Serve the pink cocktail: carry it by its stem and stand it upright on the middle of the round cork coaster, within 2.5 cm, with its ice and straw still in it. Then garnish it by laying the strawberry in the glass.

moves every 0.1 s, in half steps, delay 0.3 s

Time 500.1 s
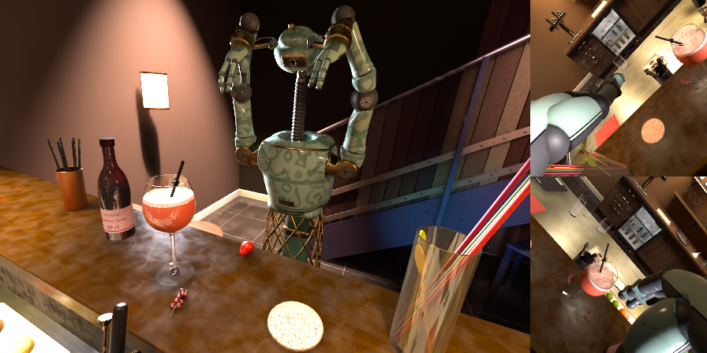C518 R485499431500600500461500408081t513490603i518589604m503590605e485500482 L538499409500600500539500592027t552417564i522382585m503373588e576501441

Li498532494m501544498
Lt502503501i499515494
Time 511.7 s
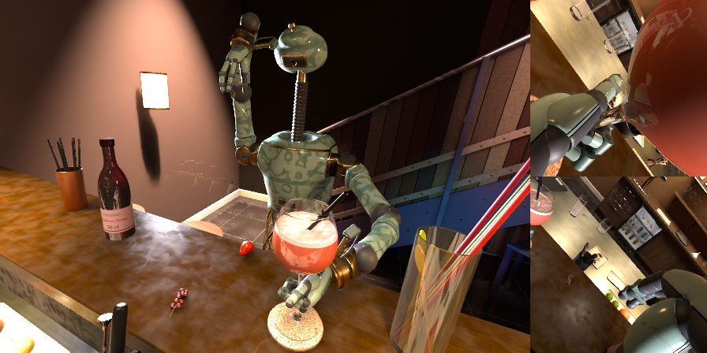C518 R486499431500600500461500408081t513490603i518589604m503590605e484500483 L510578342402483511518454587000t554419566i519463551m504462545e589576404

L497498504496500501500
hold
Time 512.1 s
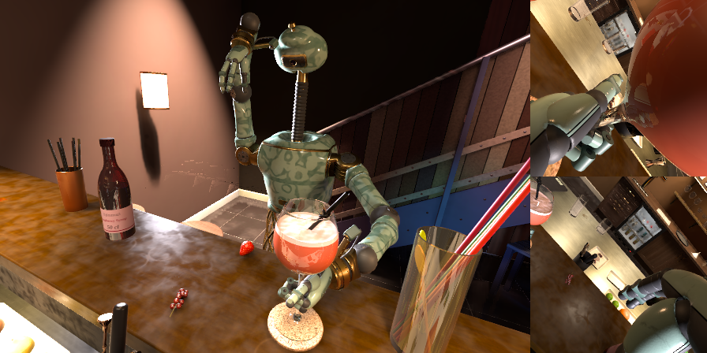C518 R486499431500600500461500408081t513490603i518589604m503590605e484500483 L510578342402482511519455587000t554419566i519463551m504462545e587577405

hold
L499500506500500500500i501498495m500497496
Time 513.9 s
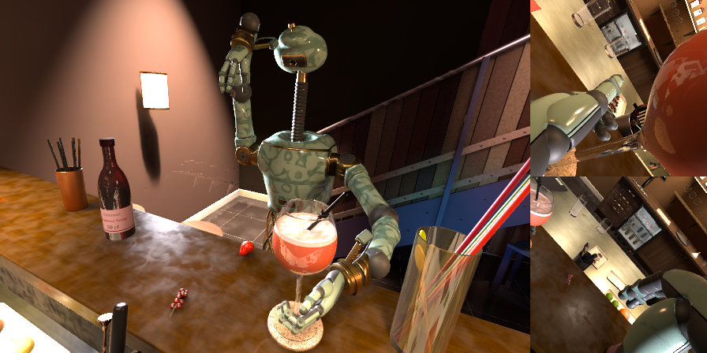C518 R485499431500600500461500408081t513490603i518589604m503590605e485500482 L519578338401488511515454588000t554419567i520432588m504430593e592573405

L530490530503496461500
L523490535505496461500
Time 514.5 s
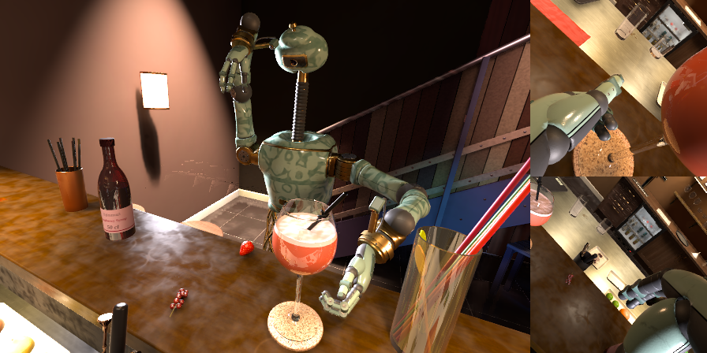C518 R485499431500600500461500408081t513490603i518589604m503590605e484500482 L532577345404528506490449585000t554419567i520432588m504430593e605558407

L490494550503498461500
L482494551501498462500
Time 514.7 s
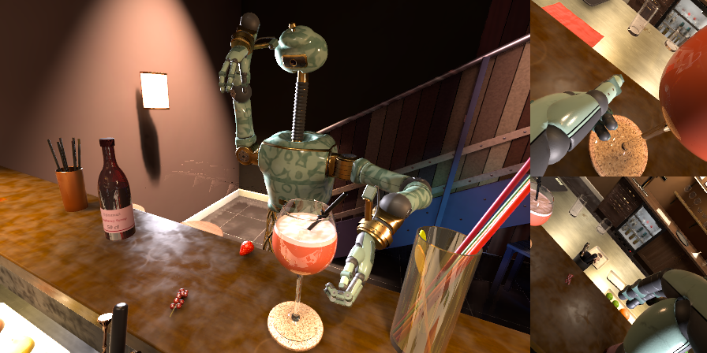C518 R485499431500600500461500408081t513490603i518589604m503590605e484500482 L533576349409541506482449584000t554419567i520432588m504430593e607554408

L475494554499498462500
L467496559497498464500
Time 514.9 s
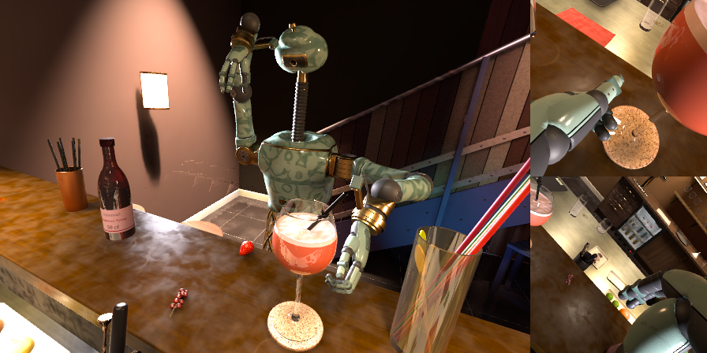C518 R486499431500600500461500408081t513490603i518589604m503590605e484500482 L533576354416554505474452584000t554419567i520432588m504430593e605551408

L460498562493498465500
L450500567487496465500
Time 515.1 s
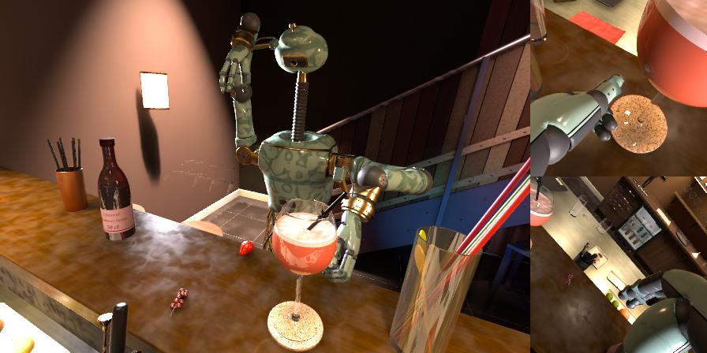C518 R486499431500600500461500408081t513490603i518589604m503590605e484500482 L532576359425566504466456583000t554419567i520432588m504430593e602547406

L443504572484494466500
L433506575482492470500
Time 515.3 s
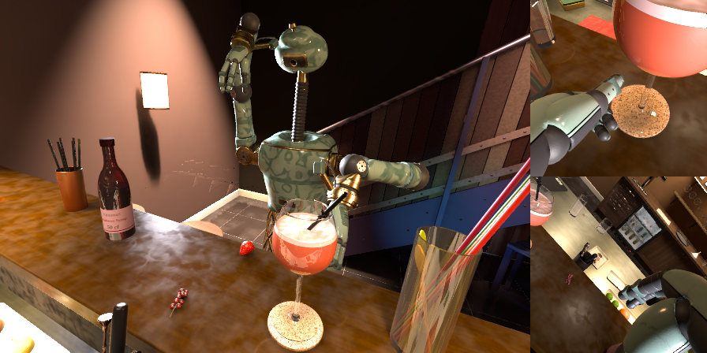C518 R485499431500600500461500408081t513490603i518589604m503590605e484500482 L528576365435576502460463583000t554419567i520432588m504430593e597544405

L427510574482490472500
L428514568485490476500
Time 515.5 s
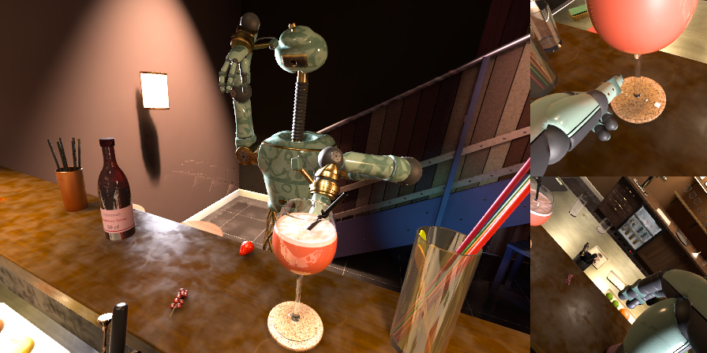C518 R486499431500600500461500408081t513490603i518589604m503590605e484500482 L523576372445584496453473584000t554419567i520432588m504430593e587539403

L433516561487490479500e383474533
L450518549492494487500e414474537
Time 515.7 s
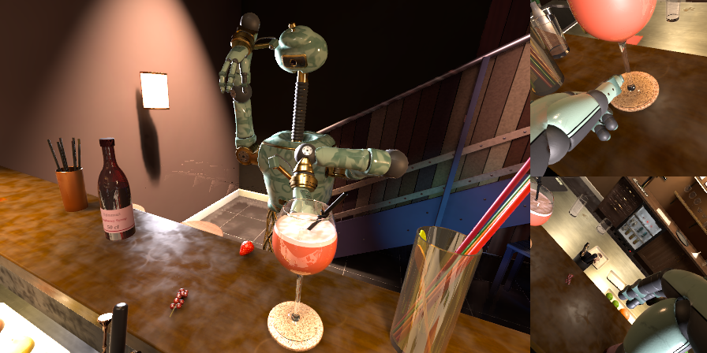C518 R486499431500600500461500408081t513490603i518589604m503590605e485500482 L515577380456589488448485584000t554419567i520432588m504430593e574536403

L468514534e451490524
L488506518500500500500
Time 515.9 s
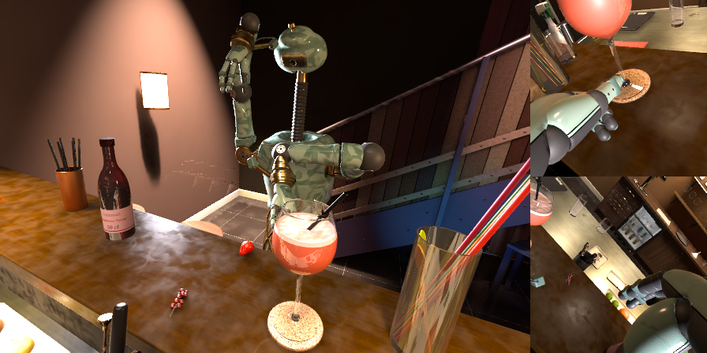C518 R485499431500600500461500408081t513490603i518589604m503590605e485500482 L508579387465592481444495582000t554419567i520432588m504430593e561533407

L501502504
hold
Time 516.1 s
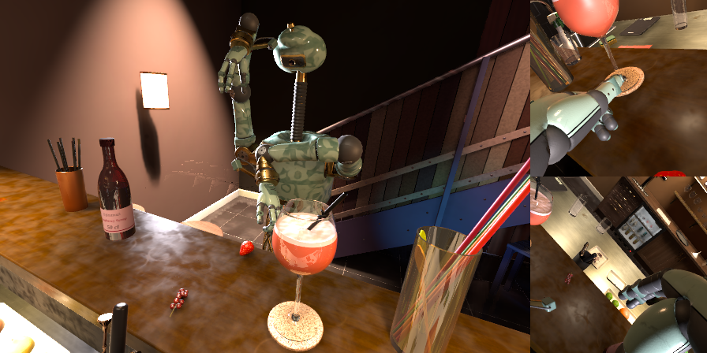C518 R484499431500600500461500408081t513490603i518589604m503590605e485500482 L502581391469592478442500581000t554419567i520432588m504430593e555531410

hold
hold
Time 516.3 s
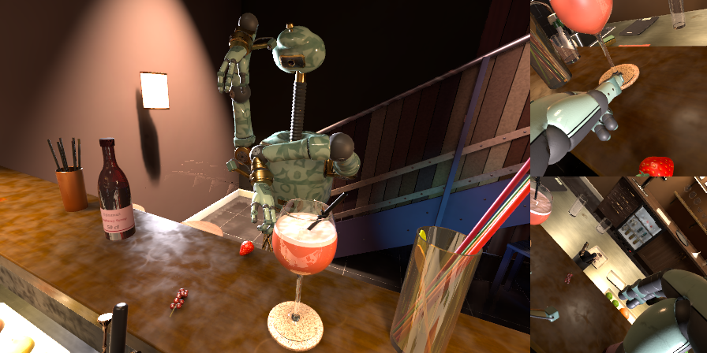C518 R485499431500600500461500408081t513490603i518589604m503590605e485500482 L501581393469592477441500581000t554419567i520432588m504430593e554531411

hold
L502500502
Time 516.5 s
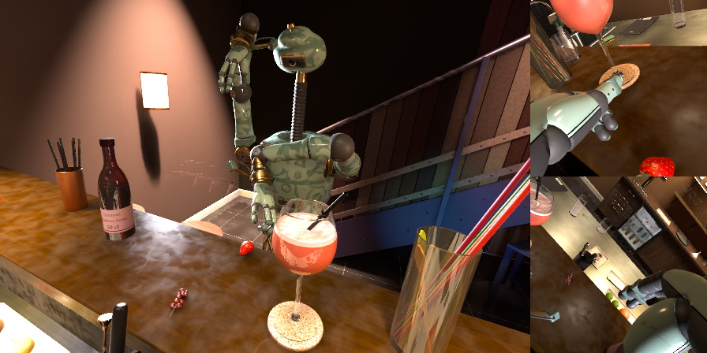C518 R485499431500600500461500408081t513490603i518589604m503590605e485500482 L502581392469592478442500581000t554419567i520432588m504430593e554531411

hold
L504502499
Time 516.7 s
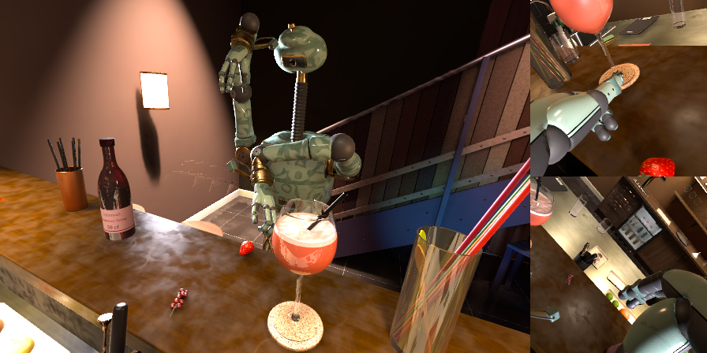C518 R485499431500600500461500408081t513490603i518589604m503590605e485500482 L502581392469592478442500581000t554419567i520432588m504430593e554531411

hold
L504500501
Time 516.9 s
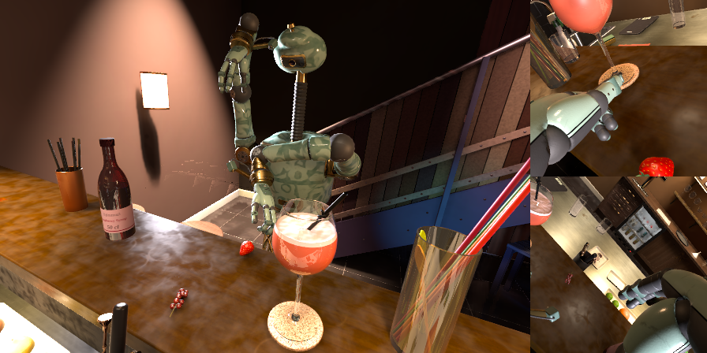C518 R485499431500600500461500408081t513490603i518589604m503590605e485500482 L501581392469592478442500581000t554419567i520432588m504430593e554531410

hold
Lt502502501i500499502
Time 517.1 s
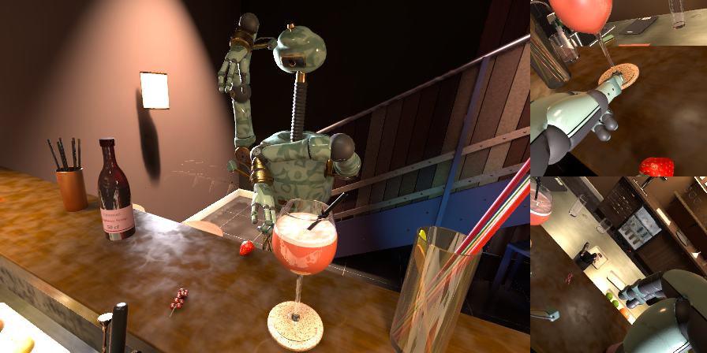C518 R485499431500600500461500408081t513490603i518589604m503590605e485500482 L502582392469592478442500581000t554419567i520432588m504430593e554531410

Lt510518512i499495510m500497503
Lt506544527i499487515m500494506
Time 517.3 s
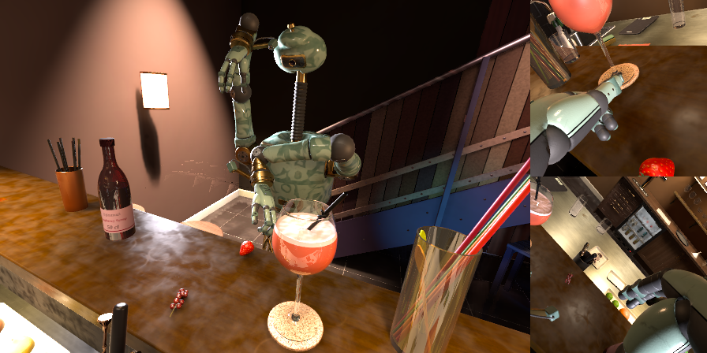C518 R485499431500600500461500408081t513490603i518589604m503590605e485500482 L502582392469592478442500581000t554419567i520432588m504430593e554531410

Lt482567535i498485513m499485510
L502500502t453573525i499488507m499485509
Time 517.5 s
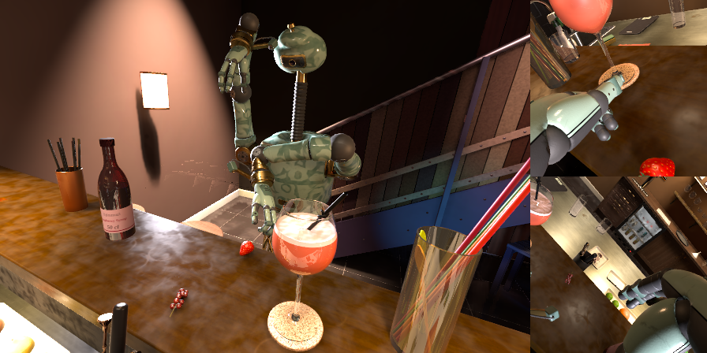C518 R485499431500600500461500408081t513490603i518589604m503590605e485500482 L502582392469592478442500581000t557424570i519430592m504429594e554531410

Lt455551511i499495502m499491505
Lt471528500i500496500m500495502
